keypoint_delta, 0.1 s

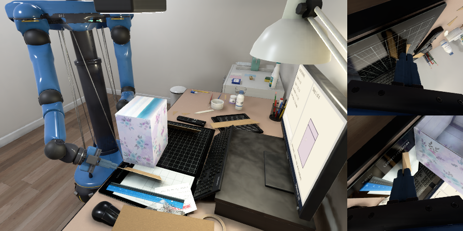R -256 573 582, 82 55 17, 27 -63 73, 0. L -92 579 941, 82 55 15, 29 -63 72, 0. Camera 632, 0 49 87, 100 1 0

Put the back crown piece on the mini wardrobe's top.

R500483501499503495501498502 L499484501499503496501498503
